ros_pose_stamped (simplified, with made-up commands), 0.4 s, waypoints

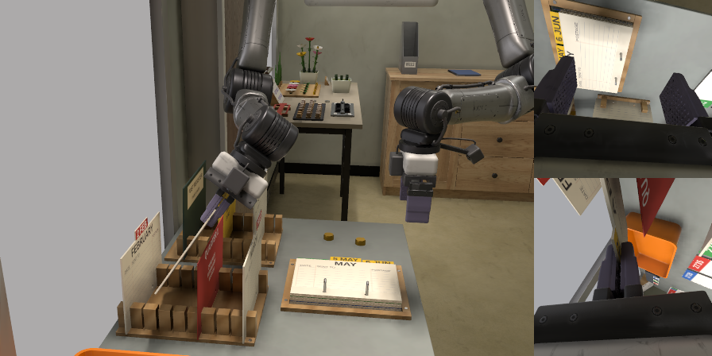R 576 -282 220, 34 -55 -76, 8 83 -56, 2. L 471 69 216, 0 0 -100, 100 -3 0, 94. Camera 1449 -102 593, -94 -9 -32, -10 100 0
right_pose: {position: {x: 0.5761, y: -0.2822, z: 0.2197}, orientation: {x: -0.015, y: 0.939, z: -0.295, w: 0.178}}
right_gripper: {position: 0.0021}
left_pose: {position: {x: 0.4715, y: 0.0688, z: 0.2161}, orientation: {x: -0.716, y: -0.698, z: 0.002, w: 0.001}}
left_gripper: {position: 0.0940}

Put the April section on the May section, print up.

right_pose: {position: {x: 0.5685, y: -0.2593, z: 0.3800}, orientation: {x: 0.047, y: 0.958, z: -0.181, w: 0.218}}
right_gripper: {position: 0.0000}
left_pose: {position: {x: 0.4717, y: 0.0687, z: 0.2162}, orientation: {x: -0.716, y: -0.698, z: 0.002, w: 0.001}}
